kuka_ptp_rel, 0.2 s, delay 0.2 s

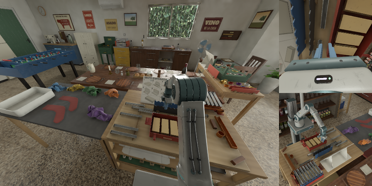R joints -13 36 -11 87 7 59 78, 619 62 156, -2 0 -100, -97 -22 2, 20. Torso joints 519. Base. Camera 9 167 726, 79 16 -59, 20 -98 0

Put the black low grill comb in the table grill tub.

PTP_REL {A1 -0.11, A2 1.32, A3 -0.47, A4 -1.86, A5 0.47, A6 0.84, A7 2.29}
